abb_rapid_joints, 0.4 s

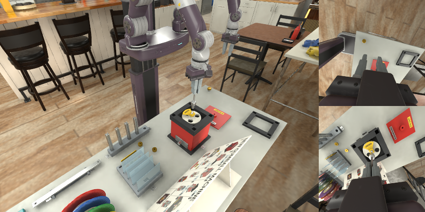R joints 1 25 32 83 0 40 -160, 482 -195 331, 0 0 -100, 36 93 0, 7. L joints 23 18 25 115 0 22 70, 354 313 321, 0 0 -100, 100 5 0, 30. Torso joints 861. Base. Camera 835 -742 772, -57 52 -64, 69 73 -2
T_ROB_R: MoveAbsJ [0.8,24.9,32.4,82.5,-0.3,40.4,-159.8], vmax, fine, tool0;
T_ROB_R: g_MoveTo 7.2;
T_ROB_L: MoveAbsJ [22.9,18.2,24.8,115.2,-0.1,21.7,69.8], vmax, fine, tool0;
T_ROB_L: g_MoveTo 30.0;
Set_torso [861.2];
Set_base [0.0,0.0,0.0];

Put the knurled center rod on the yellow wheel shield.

T_ROB_R: MoveAbsJ [0.9,26.2,32.8,82.0,-0.3,39.1,-159.8], vmax, fine, tool0;
T_ROB_R: g_MoveTo 0.2;
Set_base [0.1,-0.1,0.0];
